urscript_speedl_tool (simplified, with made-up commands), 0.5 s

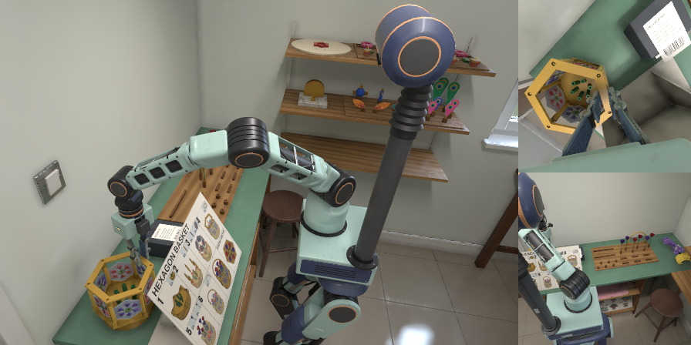R -316 802 709, 0 100 0, 56 0 83, 16. Base. Camera 970, 3 55 83, 100 -6 0

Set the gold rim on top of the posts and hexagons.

speedl(in_tool([0.000, 0.000, 0.026, 0.00, 0.00, 0.00]), a=5)
rq_move(240)
set_base([0.000, 0.000, 0.000])
